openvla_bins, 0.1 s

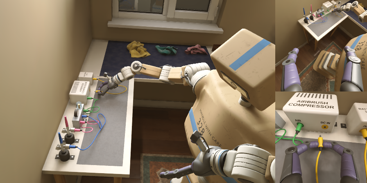R -254 2 1432, -83 47 31, -6 -62 79, 7, tips 0 -13 130, 0 10 130. L 125 193 659, -45 17 88, 69 -55 46, 126, tips 0 75 146, 0 -74 147. Base. Camera 945, 6 -78 -63

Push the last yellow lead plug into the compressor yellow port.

124 127 129 128 131 130 0 128 128 128 128 128 128 128 128 128 128 128 128 255 128 128 128 128 128 128 128 128 128
